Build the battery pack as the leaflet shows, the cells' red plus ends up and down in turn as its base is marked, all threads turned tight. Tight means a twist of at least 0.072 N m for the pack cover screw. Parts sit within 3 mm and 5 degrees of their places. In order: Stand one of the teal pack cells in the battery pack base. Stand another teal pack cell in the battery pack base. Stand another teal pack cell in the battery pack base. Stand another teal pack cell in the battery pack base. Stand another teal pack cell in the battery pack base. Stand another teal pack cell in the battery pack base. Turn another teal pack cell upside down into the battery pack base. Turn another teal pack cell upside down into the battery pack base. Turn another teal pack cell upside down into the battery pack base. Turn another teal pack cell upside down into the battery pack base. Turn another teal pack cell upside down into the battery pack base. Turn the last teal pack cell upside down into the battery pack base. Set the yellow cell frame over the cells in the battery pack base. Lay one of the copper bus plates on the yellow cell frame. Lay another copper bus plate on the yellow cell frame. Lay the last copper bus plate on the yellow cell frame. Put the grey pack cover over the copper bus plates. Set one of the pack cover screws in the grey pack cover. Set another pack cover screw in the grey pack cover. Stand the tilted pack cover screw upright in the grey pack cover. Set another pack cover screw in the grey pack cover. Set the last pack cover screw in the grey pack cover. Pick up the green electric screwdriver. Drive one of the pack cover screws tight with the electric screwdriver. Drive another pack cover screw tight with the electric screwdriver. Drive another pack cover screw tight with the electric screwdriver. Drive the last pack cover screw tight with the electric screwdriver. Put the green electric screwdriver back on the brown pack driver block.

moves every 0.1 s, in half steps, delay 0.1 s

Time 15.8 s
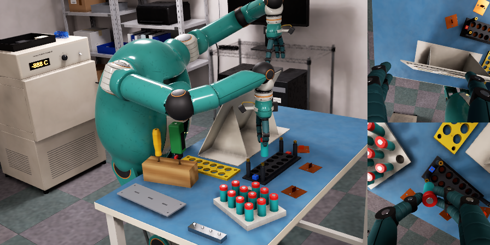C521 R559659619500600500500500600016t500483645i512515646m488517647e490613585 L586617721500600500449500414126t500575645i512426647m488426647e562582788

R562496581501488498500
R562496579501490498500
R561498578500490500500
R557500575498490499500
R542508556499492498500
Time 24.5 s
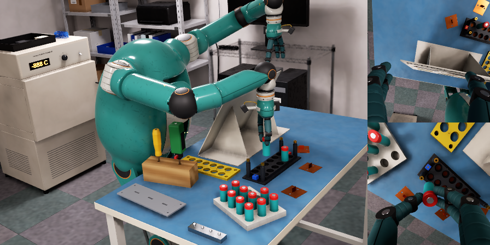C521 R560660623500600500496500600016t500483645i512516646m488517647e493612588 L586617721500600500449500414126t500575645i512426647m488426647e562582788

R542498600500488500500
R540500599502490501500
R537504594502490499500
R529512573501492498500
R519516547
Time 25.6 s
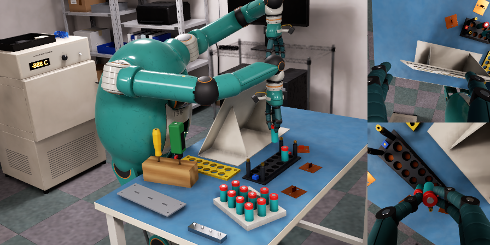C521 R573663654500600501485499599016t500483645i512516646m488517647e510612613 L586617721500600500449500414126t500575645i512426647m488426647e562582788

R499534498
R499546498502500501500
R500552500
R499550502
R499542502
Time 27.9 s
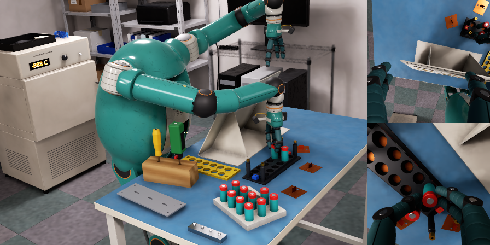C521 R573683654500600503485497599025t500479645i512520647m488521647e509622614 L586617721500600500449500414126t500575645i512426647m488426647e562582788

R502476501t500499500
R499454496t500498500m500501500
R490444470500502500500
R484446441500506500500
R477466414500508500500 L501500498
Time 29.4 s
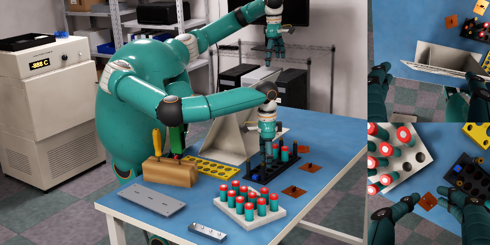C521 R555670592500600501505499600029t500476645i512522647m488523647e481615578 L586617721500600500449500414126t500575645i512426647m488426647e562582788

R472512404500510500500
R478526431
R490534462498504499500
R496524486
R499508498
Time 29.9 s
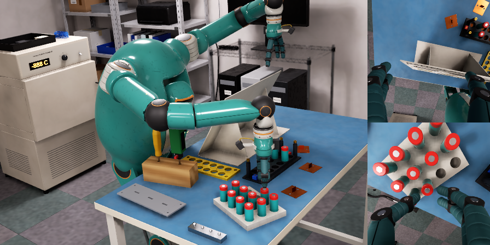C521 R550675574500600500511499599029t500476645i512522647m488523647e475616575 L586617721500600500449500414126t500575645i512426647m488426647e562582788

R500500500
hold
R500502500
R502510501
R502518501
R500524500
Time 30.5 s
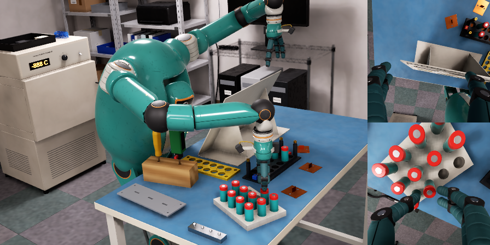C521 R550677574500600500511500599029t500476645i512522647m488523647e475618576 L586617721500600500449500414126t500575645i512426647m488426647e562582788

R498524499
R498522499
R500520500
hold
R500504500
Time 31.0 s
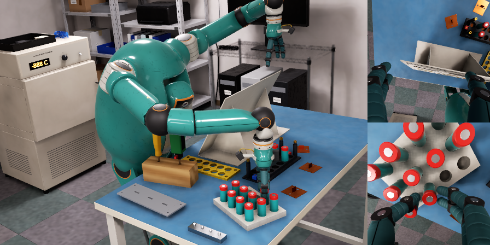C521 R550683574500600500511500599029t500476645i512522647m488523647e475620576 L586617721500600500449500414126t500575645i512426647m488426647e562582788

Rt500504500i500496500m500495500
R500500500t500505500i500495500m500494500
Rt500505500i500495500m500494500
Rt500505500i500495500m500494500
Rt500499500i500495500m500499499
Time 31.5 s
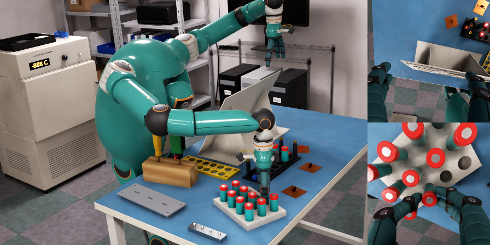C521 R550683574500600500511500599020t500481646i512518647m488518647e475620576 L586617721500600500449500414126t500575645i512426647m488426647e562582788

Rt500503499i500498499m500496498
Rt500510496i500494497m500492496
Rt500514495i500493497m500490497
R500496500
R500476500
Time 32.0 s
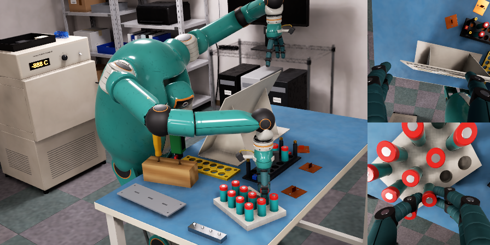C521 R550683574500600500511500599017t500482645i512516646m488517646e475620576 L586617721500600500449500414126t500575645i512426647m488426647e562582788

R502452501i500492498m500490497
R503424505i500492497
R504408514502498501500
R514418544502492501500t500513495i500491497m500488496
R524444574500488500500t500515494i500490496m500487495
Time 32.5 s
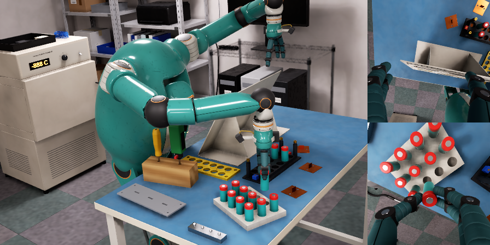C521 R551665576501600500510500599017t500482645i512515646m488517647e476613575 L586617721500600500449500414126t500575645i512426647m488426647e562582788

R531474594499484502500t500517493i500489496m500486495
R535492602501482502500
R536498606502482501500t500516493
R534498606502482499500
R532498603502484501500
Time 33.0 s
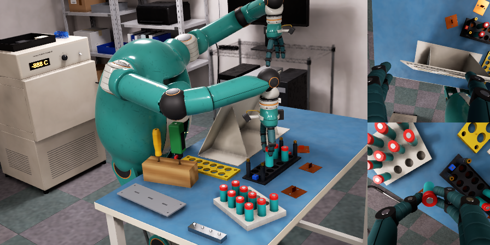C521 R560660603500600501494499600016t500483645i512515646m488516647e487611582 L586617721500600500449500414126t500575645i512426647m488426647e562582788

R532500603502484501500
R534500606502482501500
R533504599502484499500
R524512574501488498500
R515518548500492500500
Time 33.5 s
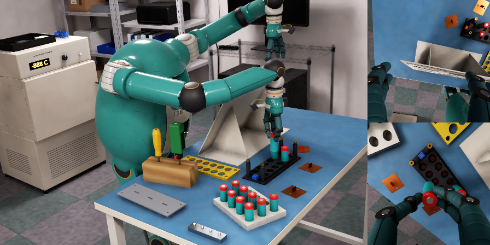C521 R568661630500600502479498598016t500483645i512515646m488516647e500611596 L586617721500600500449500414126t500575645i512426647m488426647e562582788

R506512523
R502504507501498498500
hold
hold
R500516500501500498500
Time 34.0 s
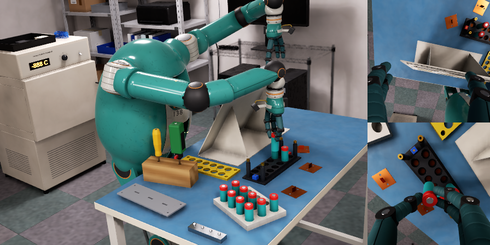C521 R570663634500600502476498597016t500483645i512515646m488516647e503612600 L586617721500600500449500414126t500575645i512426647m488426647e562582788

R498534499
R496548499501500498500
R498552499
R500550500
R500540500
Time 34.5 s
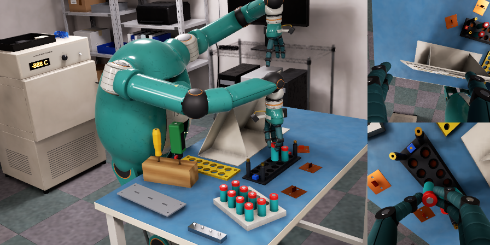C521 R569674634501600502476498597016t500483645i512515646m488516647e502617599 L586617721500600500449500414126t500575645i512426647m488426647e562582788

R500528500
R500518500
R500512500
R500510500
R500506500
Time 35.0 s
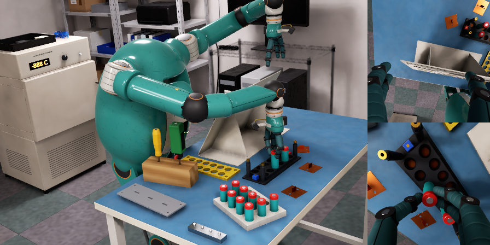C521 R569680634501600502476498597016t500483645i512515646m488516647e501621600 L586617721500600500449500414126t500575645i512426647m488426647e562582788

hold
hold
R500506500
R500514500t500512495i500491496m500490496
Rt500504499i500497499m500496499
Rt500499500i500501500m500501500
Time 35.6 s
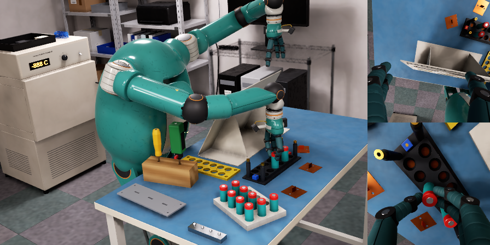C521 R569682634501600503476498597016t500483645i512515646m488516647e501622600 L586617721500600500449500414126t500575645i512426647m488426647e562582788

Rt500498500i500502500m500502500
Rt500497500i500503500m500503500
Rt500497500i500503500m500503500
Ri500503500
Rm500502500
R500498500i500502500
R500482500
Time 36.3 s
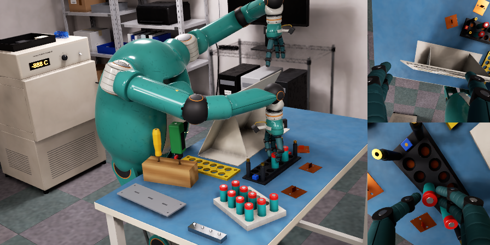C521 R569683634501600503476498597026t500478645i512521646m488521647e501622601 L586617721500600500449500414126t500575645i512426647m488426647e562582788

R497460497t500499500i500502500
R486444483500504500500i500501500
R472440467498508501500t500499500
R455460447499512502500
R441486433500514500500
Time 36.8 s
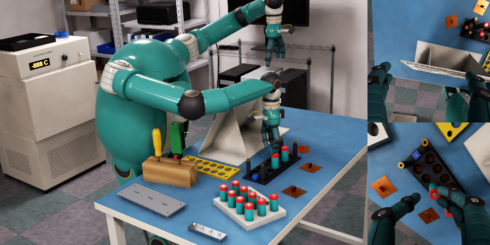C521 R564670628501600502481499598028t500477645i512522646m488522647e496616592 L586617721500600500449500414126t500575645i512426647m488426647e562582788

R433500422499516502500
R435498425499516502500
R435498425499518502500
R435500425499518502500
R435500425499516502500
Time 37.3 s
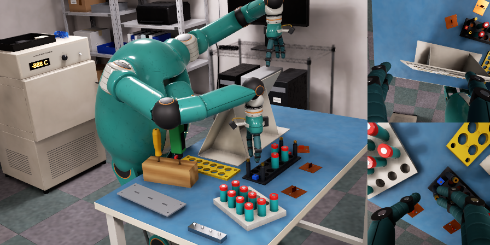C521 R545670607501600501498499600028t500477645i512522646m488522647e476616576 L586617721500600500449500414126t500575645i512426647m488426647e562582788

R435500425499516502500
R438506428499516502500
R444514436499514502500
R461526455499510502500
R480532477
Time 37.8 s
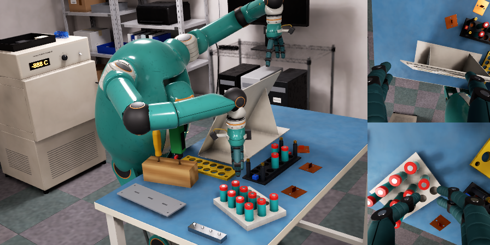C521 R530673589500600500511500599028t500477645i512522646m488522647e458615568 L586617721500600500449500414126t500575645i512426647m488426647e562582788

R494522492
R498508499
hold
R500500500
R500502500
R500510500
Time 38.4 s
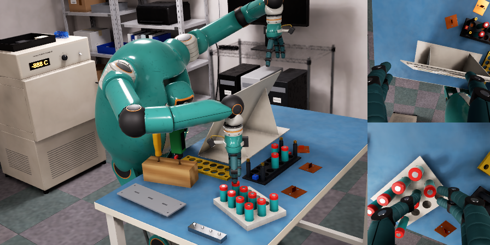C521 R529676588500600500511500599028t500477645i512522646m488522647e457616568 L586617721500600500449500414126t500575645i512426647m488426647e562582788

R499518502
R499522502
R500524500
R500522500
R500520500
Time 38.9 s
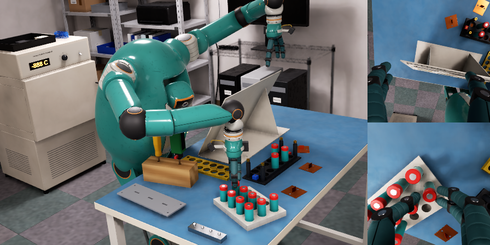C521 R529680589500600500511500599028t500477645i512522646m488522647e457618568 L586617721500600500449500414126t500575645i512426647m488426647e562582788

R500512500499500498500
hold
R500500500500500500500
Rt500504500i500496500m500495499
Rt500505500i500495500m500494499
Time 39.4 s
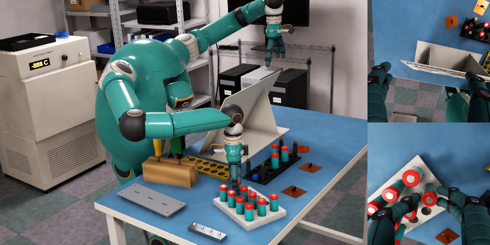C521 R529683589500600500511500599028t500477645i512522646m488522647e457620568 L586617721500600500449500414126t500575645i512426647m488426647e562582788

Rt500505500m500494500
Rt500505500i500495500m500495500
Rt500499500i500495500m500501500
Rt500501499i500499500m500498499
Rt500508497i500496498m500493498
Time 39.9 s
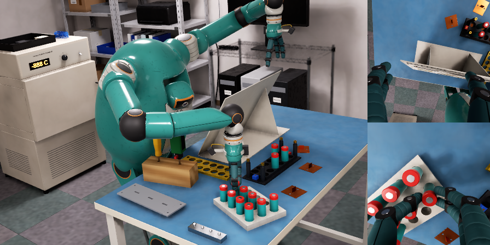C521 R529683589500600500511500599019t500481646i512517647m488518647e457620568 L586617721500600500449500414126t500575645i512426647m488426647e562582788

Rt500514495i500493497m500489497
R500496500t500514495i500492497
R500478500m500490496
R500454500i500492497m500489496
R503424503t500512496
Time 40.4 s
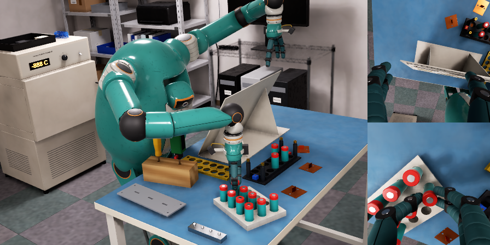C521 R529681589500600500511500599017t500483645i512516646m488517647e457619568 L586617721500600500449500414126t500575645i512426647m488426647e562582788

R509406513t500513495i500491497
R522418538500494500500t500514494i500490496m500488495
R540444562502490501500t500516494i500489496m500486495
R551470582502488501500t500517493i500488496
R555490589500488500500
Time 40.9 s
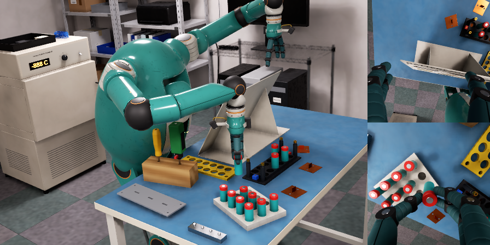C521 R534662596501600500507500600016t500483645i512516646m488516647e464611569 L586617721500600500449500414126t500575645i512426647m488426647e562582788

R556498593500488500500t500516493
R559498592500486500500
R559500592502486501500
R556500593502486501500
R555500591500488500500
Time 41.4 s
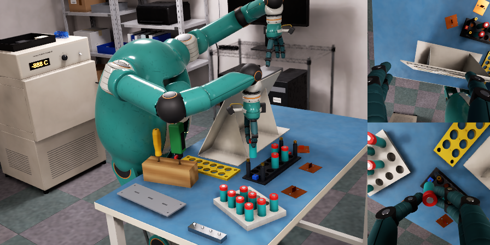C521 R549660621500600501495499600016t500483645i512516646m488517647e486613582 L586617721500600500449500414126t500575645i512426647m488426647e562582788

R553502584501488498500
R540510564501490498500
R524518540500494500500
R511514520
R505504506
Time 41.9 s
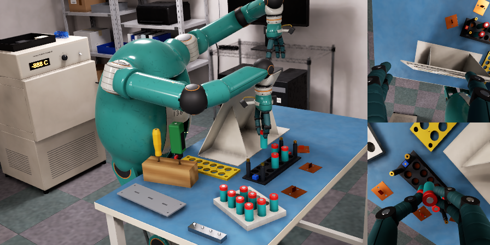C521 R561663641499600501485499599016t500483645i512516646m488517647e501613598 L586617721500600500449500414126t500575645i512426647m488426647e562582788

R500500500501500498500
hold
hold
R500516500501500498500
R500534500
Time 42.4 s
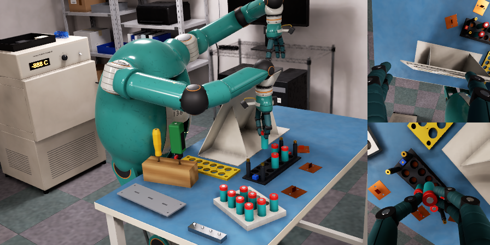C521 R561663641500600501485499599016t500483645i512516646m488517647e501613598 L586617721500600500449500414126t500575645i512426647m488426647e562582788

R498548499
R498550499
R500548500
R500542500
R500530500
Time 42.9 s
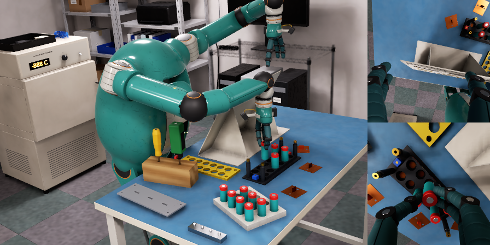C521 R561675641501600501485499599016t500483645i512516646m488517647e500620598 L586617721500600500449500414126t500575645i512426647m488426647e562582788

R500516500
R500512500
R500510500
R500506500
hold
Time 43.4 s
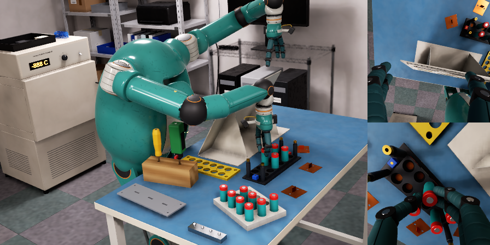C521 R561681641501600501485499599016t500483645i512516646m488517647e499622598 L586617721500600500449500414126t500575645i512426647m488426647e562582788

hold
hold
R500506500
R500514500t500512495i500491496m500489496
Rt500504499i500497499m500496499
Rt500499500i500501500m500501500
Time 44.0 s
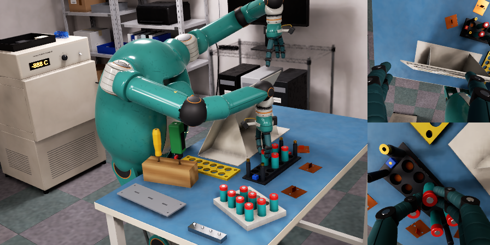C521 R561682641501600502485499599016t500483645i512516646m488517647e499623598 L586617721500600500449500414126t500575645i512426647m488426647e562582788

Rt500498500i500502500m500502500
Rt500497500i500503500m500503500
Rt500497500i500504500m500504500
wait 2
R500498500t500499500
R500478500
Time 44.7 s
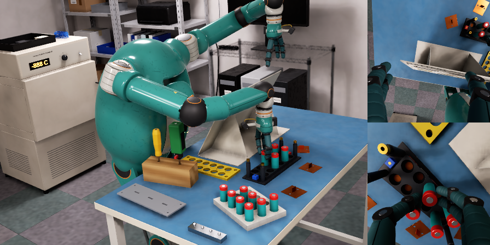C521 R561683641501600501485499599026t500478646i512521647m488522647e499623598 L586617721500600500449500414126t500575645i512426647m488426647e562582788

R499456496t500499500i500501500
R489444474500502500500t500499500
R477446450500506500500
R468464424500510500500
R460486407499512502500
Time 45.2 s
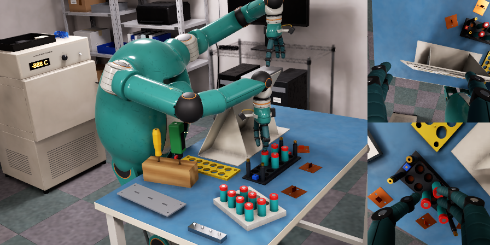C521 R557670631501600501489499599028t500477646i512522647m488522647e494617590 L586617721500600500449500414126t500575645i512426647m488426647e562582788

R456500400499512502500
R456500400500512500500
R458498400500512500500
R458498400499512502500
R456500400499512502500
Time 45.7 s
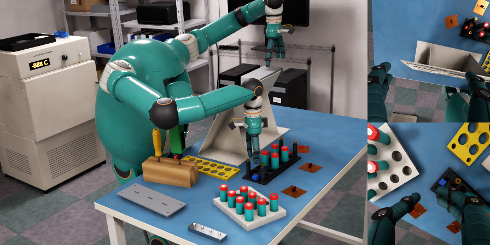C521 R545670604501600501501499600028t500477646i512522647m488522647e476616575 L586617721500600500449500414126t500575645i512426647m488426647e562582788

R456500400499512502500
R457506404498512501500
R463512412498510501500
R474526438500506500500
R486534469500504500500
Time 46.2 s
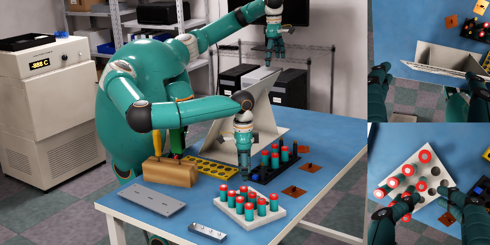C521 R536672581500600500510500600028t500477646i512522647m488522647e463614569 L586617721500600500449500414126t500575645i512426647m488426647e562582788

R495524488
R499508498
hold
hold
R500510500
R501520498
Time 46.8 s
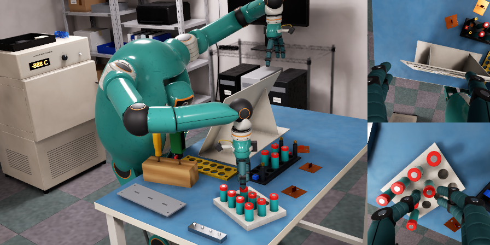C521 R534676578500600500511500599028t500477646i512522647m488522647e460616569 L586617721500600500449500414126t500575645i512426647m488426647e562582788

R501524498
R500522500
R500522500
R500520500
R500512500
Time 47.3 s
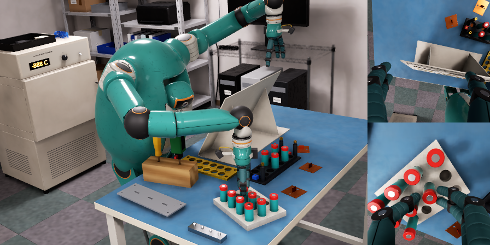C521 R534683578500600500511500599028t500477646i512522647m488522647e460619569 L586617721500600500449500414126t500575645i512426647m488426647e562582788

hold
hold
Rt500505500i500496500m500494499
Ri500495500
Rt500505500i500495500m500494500
Rt500505500i500495500m500495500
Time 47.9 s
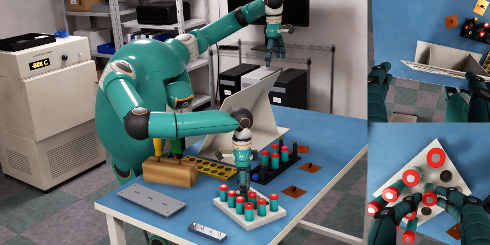C521 R534683578500600500511500599019t500481646i512518647m488518647e460619569 L586617721500600500449500414126t500575645i512426647m488426647e562582788

Rt500500499i500495500m500500499
Rt500504498i500497499m500496498
Rt500511496i500493497m500491497
Rt500514495i500492497m500490497
R500496500i500492497
R500478500
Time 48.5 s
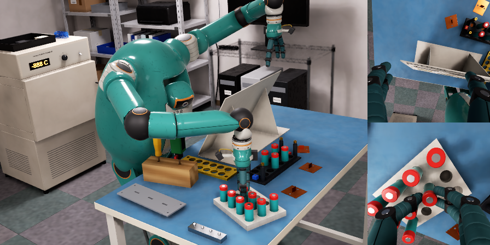C521 R534683578500600500511500599017t500482645i512516647m488517646e460619569 L586617721500600500449500414126t500575645i512426647m488426647e562582788

R500452500
R503424503
R507408510500496500500t500513495i500491497m500490497
R520420537500488500500t500515494i500490496m500489496
R534442562500482500500t500516493i500488495m500487495
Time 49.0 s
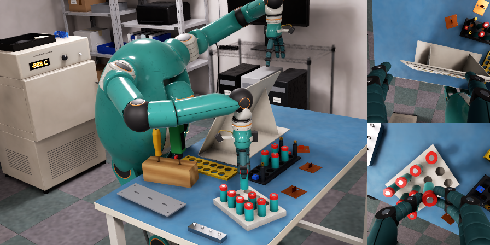C521 R536666580500600500509500600017t500483645i512516647m488517646e461612568 L586617721500600500449500414126t500575645i512426647m488426647e562582788

R545470582502478501500t500517493
R551490590502474501500
R554498595502472501500i500488495
R552498594500472500500
R552500594500472500500
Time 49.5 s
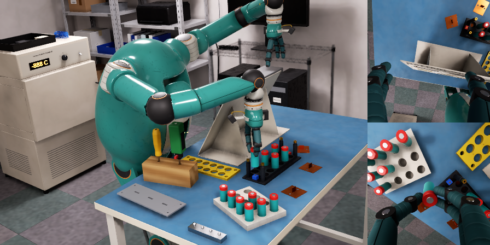C521 R550660606500600501483499599016t500483645i512516646m488516646e481611578 L586617721500600500449500414126t500575645i512426647m488426647e562582788

R549502589502474501500
R536512569502480501500
R523518542501488498500
R510514517
hold
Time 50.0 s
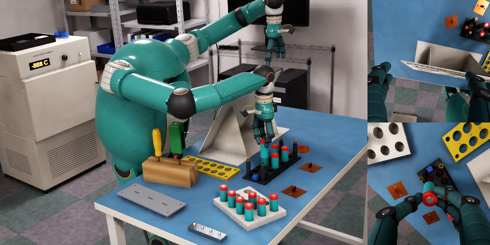C521 R558663622500600501468499595016t500483645i512516646m488516646e492613587 L586617721500600500449500414126t500575645i512426647m488426647e562582788

R500500500
hold
R500502500
R500516500
R500534500501500498500
R499546502
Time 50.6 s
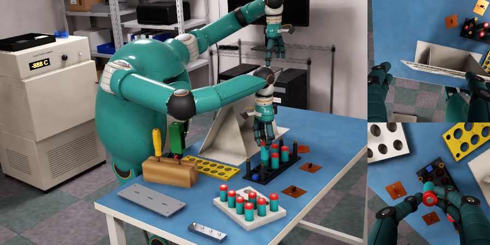C521 R558666622500600501468499595016t500483645i512516646m488516646e492613587 L586617721500600500449500414126t500575645i512426647m488426647e562582788

R498550501
R498548499
R500542500
R500530500
R500518500
